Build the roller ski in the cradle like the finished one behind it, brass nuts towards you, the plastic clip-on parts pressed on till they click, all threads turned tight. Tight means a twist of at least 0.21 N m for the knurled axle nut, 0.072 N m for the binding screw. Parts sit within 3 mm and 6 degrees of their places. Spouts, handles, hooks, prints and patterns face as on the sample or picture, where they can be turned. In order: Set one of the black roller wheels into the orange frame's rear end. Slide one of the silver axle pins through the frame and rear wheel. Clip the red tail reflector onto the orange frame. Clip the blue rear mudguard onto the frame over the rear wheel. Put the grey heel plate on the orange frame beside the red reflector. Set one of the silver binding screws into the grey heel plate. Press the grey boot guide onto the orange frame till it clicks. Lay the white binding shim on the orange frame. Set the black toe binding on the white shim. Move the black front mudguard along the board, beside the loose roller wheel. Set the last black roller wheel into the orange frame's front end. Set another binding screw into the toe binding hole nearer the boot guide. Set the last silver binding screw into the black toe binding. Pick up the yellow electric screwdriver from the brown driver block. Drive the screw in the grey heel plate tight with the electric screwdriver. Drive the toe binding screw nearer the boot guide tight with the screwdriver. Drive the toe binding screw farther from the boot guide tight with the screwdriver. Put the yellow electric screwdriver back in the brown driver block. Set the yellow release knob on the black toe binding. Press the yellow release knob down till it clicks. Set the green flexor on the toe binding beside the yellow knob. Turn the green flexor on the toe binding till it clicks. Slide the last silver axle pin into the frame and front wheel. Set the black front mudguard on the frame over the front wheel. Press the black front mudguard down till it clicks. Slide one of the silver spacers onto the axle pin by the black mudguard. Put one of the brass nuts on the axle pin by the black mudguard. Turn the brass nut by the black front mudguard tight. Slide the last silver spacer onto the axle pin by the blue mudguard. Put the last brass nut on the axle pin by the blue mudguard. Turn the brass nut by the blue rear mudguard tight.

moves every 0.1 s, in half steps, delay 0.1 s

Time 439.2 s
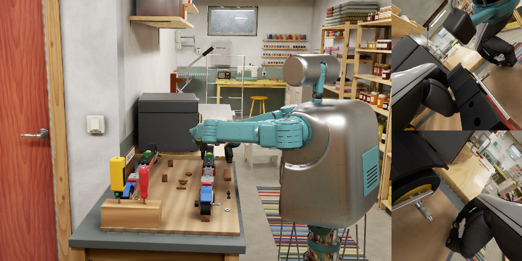C512 R544647750499600500488500599006t518532606i518562607m506545564e618584742 L512635739501594534495534406006t515467624i516436625m507455563e520582631

R498476493498504527500
R501488492496504532500
R501494492497506535500
R499496489496506537500e538510512
R499498489496506537500
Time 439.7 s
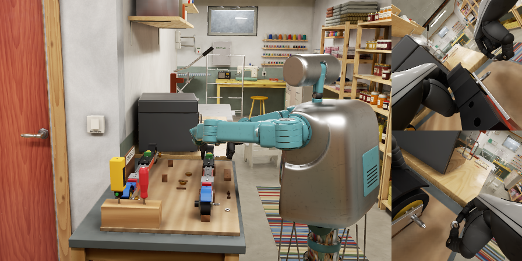C512 R543642748473596498493500600006t518532606i518562607m506545564e626584746 L512635739501594534495534406006t515467624i516436625m507455563e520582631

R499498489496506539500
R499498489496506539500
R499498489496506537500
R499498489496506537500
R497498489496506539500
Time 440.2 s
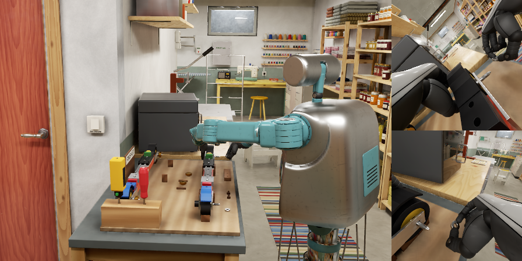C512 R541641745442582498498501600006t518532606i518562607m506545564e635589748 L512635739501594534495534406006t515467624i516436625m507455563e520582631

R497498489496506539500
R497500489496506537500
R497500489496506537500e525546489
R497500489496506539500e526556483
R497500489496506539500e524558478
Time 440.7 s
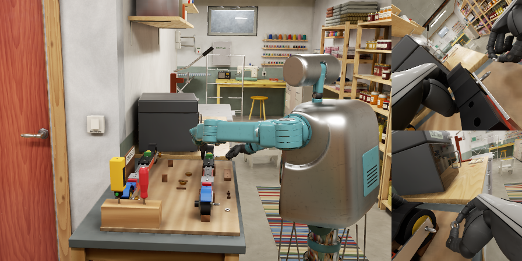C512 R540639743418557499502505600006t517532606i518562607m506545564e642598747 L512635739502594534495534406006t515467624i516436625m507455563e520582631

R496500488498506537500e521558473
R496500488498506537500e519562468
R494500487496506539500e523576455
R494500487496506539500e528596433
R494500487496506539500e528608408
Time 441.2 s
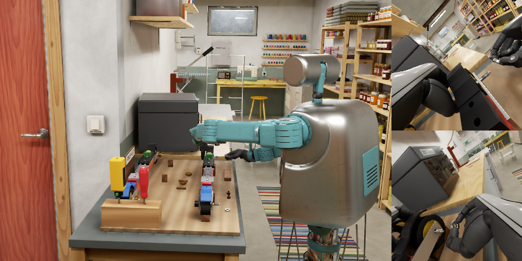C512 R537638739404526502505510599006t517532606i518562607m506545564e648615739 L512635739501594534495534406006t515467624i516436625m507455563e520582631

R493500489496506537500e522606389
R488500492499506529500e505586394
R484504497499504521500e491560411
R484502499500502513500e486534441
R487500500e487516468
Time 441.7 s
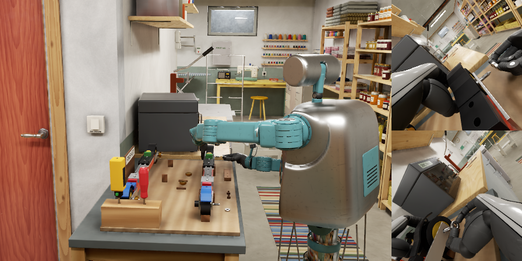C512 R534637738400501506506514599006t517532606i518562607m506545564e651638714 L512635739501594534495534406006t515467624i516436625m507455563e520582631

hold
hold
R500500500
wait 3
R500500500e498506487
Re498510480
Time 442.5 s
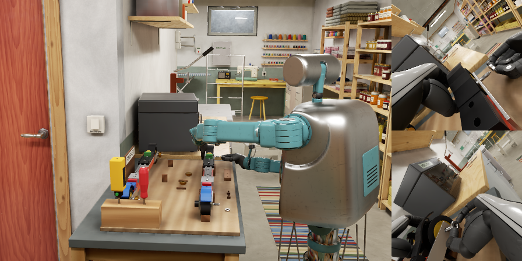C512 R533637738400500506506514599006t517532606i518562607m506545564e650640710 L512635739501594534495534406006t515467624i516436625m507455563e520582631

R498502499
R494500498e492508485
R489498501e487508481 Lt504482494
R487500500e485506480
R489500501e487504483
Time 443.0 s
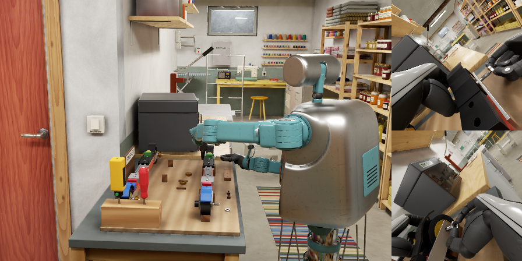C512 R531637738400500506506514599006t517532606i518562607m506545564e648642706 L512635739501594534495534406006t515467624i516436625m507455563e520582631

R492500499e489506484
R496500501e492506485
hold
R500500500
hold
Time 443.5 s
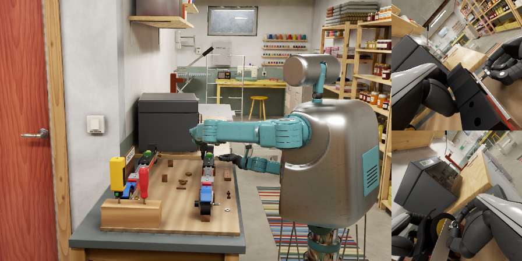C512 R529637738400500506506514599006t517532606i518562607m506545564e646643702 L512635739501594534494534406006t516467624i516436625m507455563e520582631

hold
R498500499
R494500500e492504487
R489498501e485504480
R485500499e482504484
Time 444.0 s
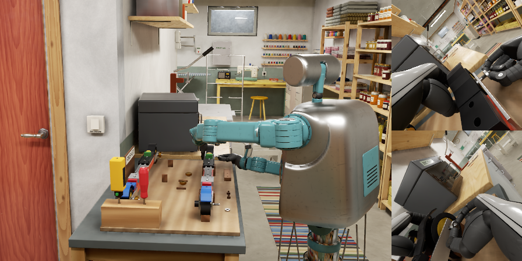C512 R528637738400500506506514599006t517532606i518562607m506545564e645643701 L512635739501594534494534406006t516467624i516436625m507455563e520582631

R487498502e484500492
R491498503
R495500503
R498502499
R501502498
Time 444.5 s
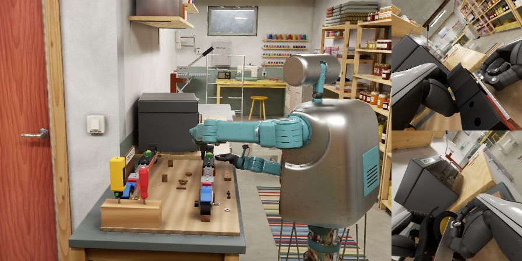C512 R526637738400500506506514599006t517532606i518562607m506545564e642644699 L512635739501594534494534406006t516467624i516436625m507455563e520582631

R501500496
R499498497t499503499
hold
Ri501496499
R497500501t500503499
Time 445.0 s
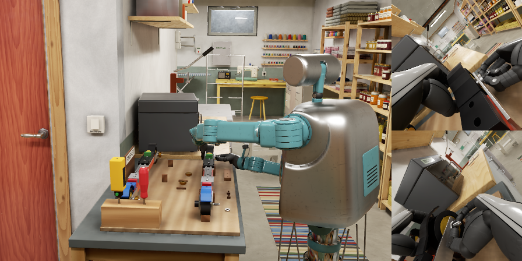C512 R526637738400500506506514599006t517532606i518562607m506545564e642644699 L512635739501594534494534406006t516467624i516436625m507455563e520582631

hold
hold
Rt500502500i500497499 Lt502486496i502514496
R498500499t500501500i500499500 Lt501495499i501505499
Rt500499500i500501500 Lt500501500i500499500
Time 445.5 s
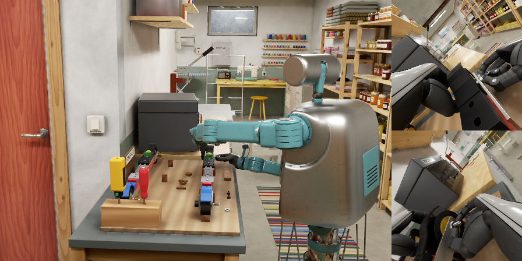C512 R526637738400500506506514599006t517532606i518562608m506545564e641644699 L512635739501594534495534406007t516467624i516436625m507455563e521582631

Rt500498500i500502500 Lt500501500i500499500
Rt500497500 Lt500502500i500498500
Rt500497501i500503500 Lt501502500i500498500
Rt499494500i499506500m500500502 Lt501507500i500494500m500501502
Rt500494500i499507499m500499505 Lt501510500i500493500m500501505
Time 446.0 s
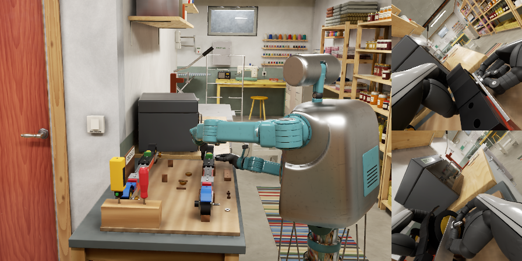C512 R525637738400500506506514599010t517529606i518564608m506545564e641644699 L512635739502594534494534406011t515470624i516433625m507455563e521582631

Rt500495500i499505500m500499507 Lt501511500i500495501m500502507
Rm500499507 Lt501509500m499501507
Rm500500505 Lt501506500m499500506
R506500500 Lt501504500
R517500499
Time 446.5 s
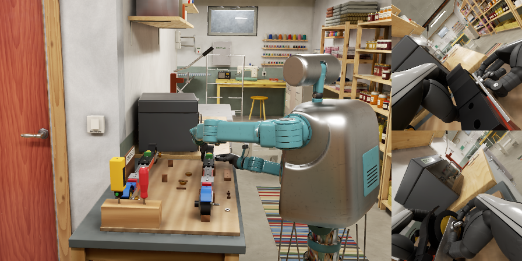C512 R525637738400500506506514599018t516524606i517570608m506543573e641644699 L512635739502594534494534406025t515482624i516427626m506457572e521582631

R532500498m500500501 Lt501501500m500500502
R543498497 Lt501499500m500500501
R543490497e537508483
R536482499e527510475 Lt501498500
R521478499e514506482 Lt501497500
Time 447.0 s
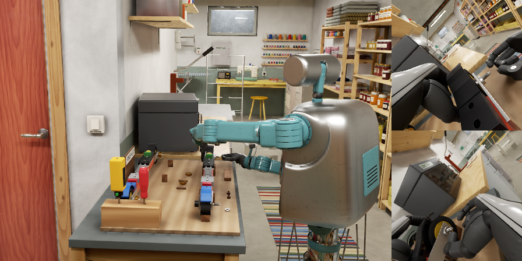C512 R534636737400500506506514599018t517524606i517570608m506544574e649645697 L512635739502594534494534406026t515482624i516427626m506457574e520582631

R511478499e505502491 Lt502497500
R504486499 Lt501497500
Lt501497500
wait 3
Lt501498501
Rt501498504i500504505m500500504
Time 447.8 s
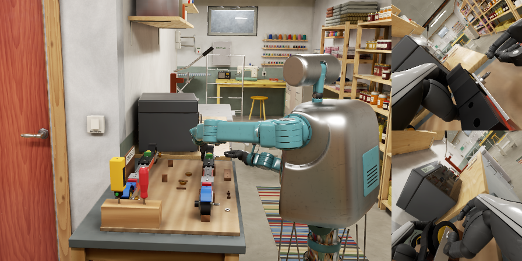C512 R537632737400500506506514599018t517524606i517570608m506544574e651646695 L512635739502594534494534406022t515479624i516427626m506457574e520582631

Rt501489513i500515514m499504522
Rt500476517i501527516m499527543 Lt501499500
Rt499469513i504530511m500552546
Rt499474505i506517504m501557530
Rt498486500i505508500m501535510 Lt501500499
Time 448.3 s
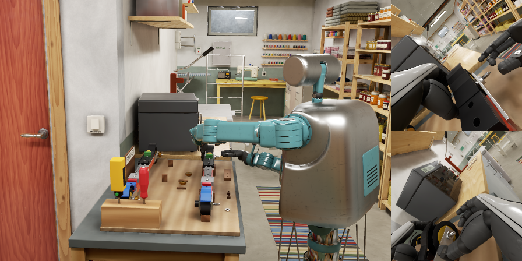C512 R536632737400500506506514599076t517497624i519601625m505576622e651646695 L512635739502594534494534406021t515478625i516427626m506457574e520582631

Rt499495499i504503500m501520500
hold
R500498500t500503501i501497501m500498499 L500498500t501501500
R499488502503498497500t500509501i500491501m500489500 L498490499
R499476502507494492500t500512501i500486501 L492480498t501502500
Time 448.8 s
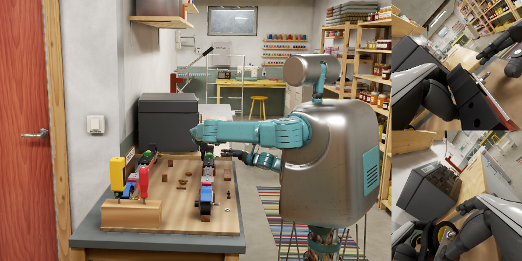C512 R536632737400500506506514599096t515490624i524604625m506603625e651646695 L512635739502594534494534406021t515478624i516427626m506457574e520582631

R501460503511488485500t500512500i500489500m500488500 L487464494498498499500
R499444504514484477500t499511500i500491500m500488500 L483452482496496501500t500501500
R499434504517480474500t499511500i500490500m500488500e506450605 L482444458490492499500t499500500
R497434501519478473500t500513500i500489500m500488500e502442604 L480444432484488497500e469400452
R492442493519478473500t500511500i500490500m500495500e492440590 L481446416480484498500
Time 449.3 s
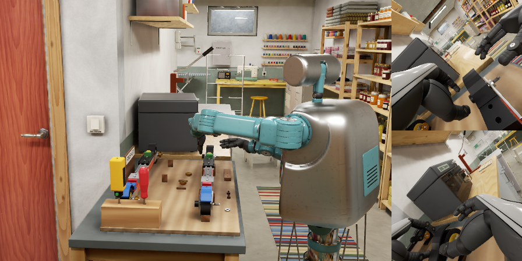C512 R536620738402517494494501600062t515508625i524585626m506584626e652639712 L508624732501596529499529404022t516479624i516427626m506457574e516572627

R482454486519478473500t500503500i500496500m500495500e478444573 L482448406478482497500
R468472475519478473500t500502500i500496500m500497500e463452555 L484448402477482494500
R456486467519480473500t500499500i500499500m500498500e450460538 L483446404477482494500
R452494461519480473500t500505499i500496499m500497499 L483446404476482496500e497438434
R450494459519478473500t500503500i500499500m500499500 L483446404476484496500e495454431
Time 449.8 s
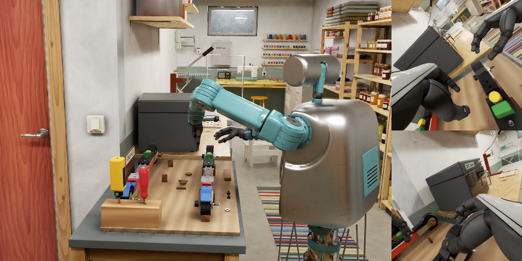C512 R529612731412543482474488596047t515515625i524578626m506577626e645625730 L503610707501599511515510402022t515479624i516427626m506457574e513545611

R449496458519478473500t500503500i500497500m500498500 L482448406476484496500e497462432
R446496459519480473500t500500501i500501500m500501500 L484448408478484497500e497472432
R445496457517480474500t500499500 L485450411486484498500
R445498455518478472500i500501500 L486454415494486500500e497486419
R444496452519478473500 L486456420501486503500e497494413
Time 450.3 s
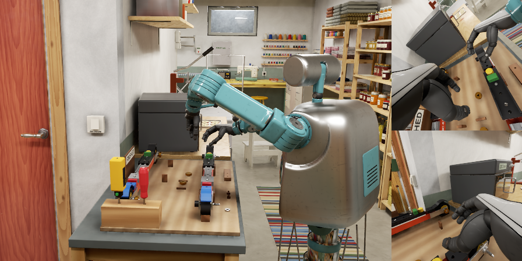C512 R516612720430567476452481586044t515517625i524576625m506576625e627616733 L499597682503600495530495405022t515479624i516427626m506457574e512535592

R442496452519478473500 L487458424507486504500
R441496449519480475500t500501500 L489460425509486505500
R441498449519480475500 L489462425507488504500e503516413
R442502452519480473500 L487462424507488504500e505524415
R447506457519478473500 L487462424507486504500e508530418
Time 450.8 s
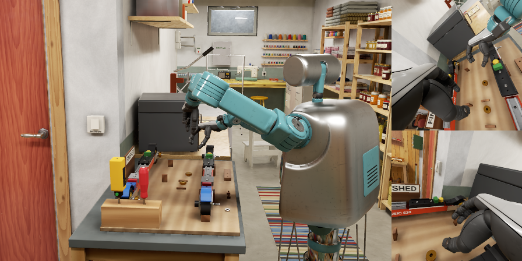C512 R501613707454586478432482571044t515517624i524576626m506577625e606603728 L496586662499600502541502409022t515479624i516427626m506457574e513535569

R462518469519478475500 L489460425509486505500e511534422
R477534482519480475500 L489460425509486505500e514538427
R488544492519480475500 L488460427507488504500e514542433
R493552496519480473500 L488460427507488504500e516542440
R494554498519480473500e476480475 L488462429507488504500e514540444
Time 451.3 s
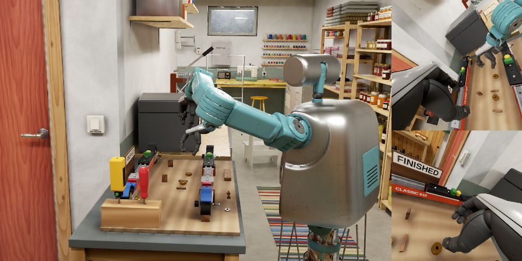C512 R495621701480597488416489554044t515518624i524576626m506577625e594593719 L492576642494599510552511415022t515479624i516427626m506457574e516545548

R497554497519480475500e478474476 L488464433507488504500e516542452
R496550499515482480500e482476479 L492474449505490504500
R498546499511488487500e484482484 L496486467503494503500
R499536502505494491500e493492489 L499492485
R500520500e497496495
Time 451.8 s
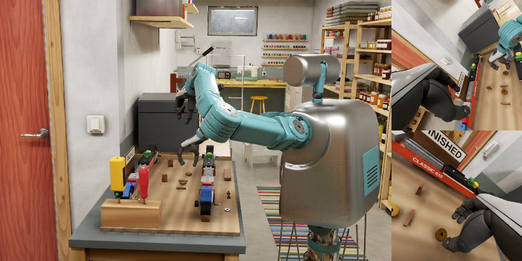C512 R495635701499600500408500540044t515518624i524576626m506577625e588588713 L490569629489598514558518421022t515479624i516427626m506457574e519554537

R500508500500500500500e500498500
R500504500
hold
hold
hold
R501504498
